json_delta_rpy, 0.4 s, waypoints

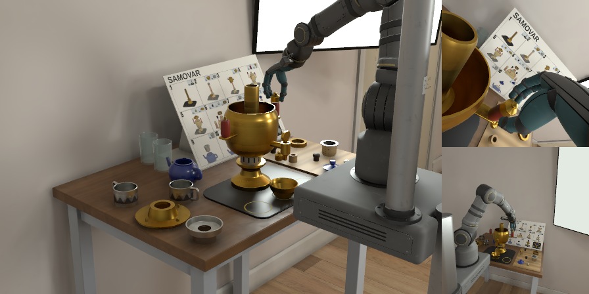R 496 -157 237, 0 1 -100, 99 -15 0, 33, tips 13 16 104, 20 62 105, 5 62 105. Base. Camera -581 1220 730, 64 -68 -35, -73 -68 -1

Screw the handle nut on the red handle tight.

{"arm": {"position": {"x": 1.3, "y": 1.0, "z": -1.2}, "rotation": {"roll": -0.1, "pitch": 0.0, "yaw": 22.4}, "thumb": {"thumb_x": 0.1, "thumb_y": -1.2, "thumb_z": 0.0}, "index": {"index_x": 0.0, "index_y": 0.2, "index_z": 0.0}, "middle": {"middle_x": 0.0, "middle_y": 0.5, "middle_z": 0.0}}, "base": {"forward": -0.3, "left": 0.8, "turn_left": 0.0}}
